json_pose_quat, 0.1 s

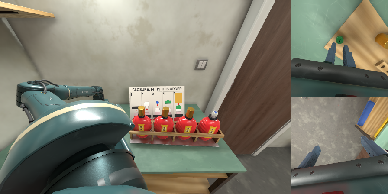R 377 -298 343, 0 0 -100, 0 100 0, 110. L 124 707 81, 0 0 -100, -100 7 0, 19. Base. Head 56 32. Camera 79 74 591, 47 70 -54, 83 -56 0
{"right": {"position": [0.377, -0.298, 0.343], "rotation": [0.000, 0.001, 1.000, 0.000], "gripper": 0.110}, "left": {"position": [0.124, 0.707, 0.081], "rotation": [0.002, 0.681, -0.732, 0.001], "gripper": 0.019}, "base": [0.000, 0.000, 0.000], "head": [0.977, 0.566]}

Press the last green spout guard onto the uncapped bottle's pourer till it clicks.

{"right": {"position": [0.377, -0.299, 0.343]}, "left": {"position": [0.123, 0.707, 0.080], "rotation": [0.002, 0.681, -0.732, 0.000]}}
